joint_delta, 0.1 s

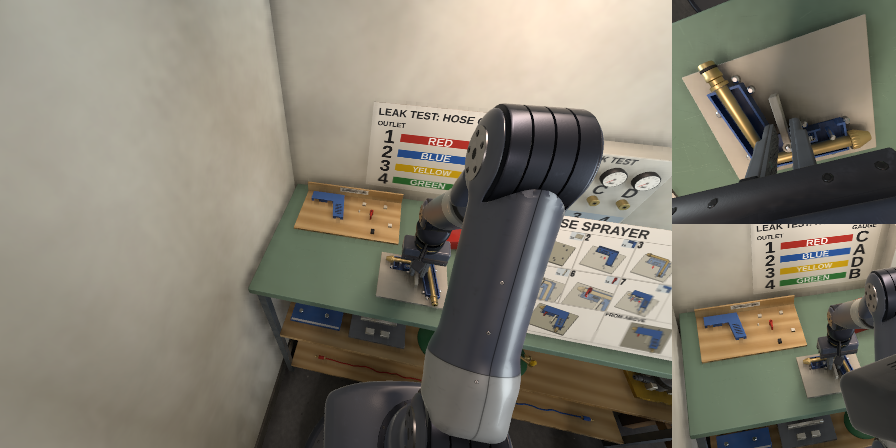R joints 9 39 101 -1 39 3, 456 -62 856, 0 -1 -100, 20 98 -1, 16. Torso joints 503. Base. Camera 20 155 1527, 67 1 -74, 2 -100 0

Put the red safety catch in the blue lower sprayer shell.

R500498499500503500506 B500500500
